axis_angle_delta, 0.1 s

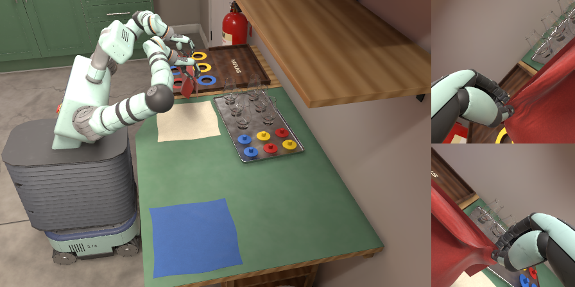R 559 -29 162, 26 0 -97, 97 0 26, 0, tips 14 36 102, 17 48 105, 3 46 104. L 559 168 162, 26 0 -97, -97 0 -26, 0, tips 14 -37 102, 18 -49 105, 3 -49 104. Base. Camera 446 -1349 943, 12 75 -65, 99 -16 0

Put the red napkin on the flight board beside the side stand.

right position: 0.0 0.0 0.0; thumb: 0.1 1.0 -0.4; index: 0.0 -0.8 -0.3; middle: 0.0 -0.3 -0.2
left position: 0.0 0.0 0.0; rotation: 1.00 -0.05 0.07 0.1; thumb: 0.1 -0.8 -0.3; index: 0.0 0.9 -0.3; middle: 0.0 0.3 -0.1
base: 1.0 5.7 0.0
